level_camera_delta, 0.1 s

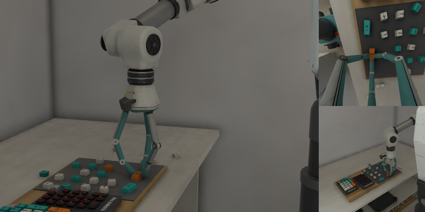R -41 372 1108, -1 100 0, -63 0 78, 14, tips 0 -14 199, 12 8 199, -10 6 199. Base. Camera 399, 0 20 98, 100 -1 0

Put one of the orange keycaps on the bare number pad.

R500500500500500500487t500504499i495495498m503498499 B500500500
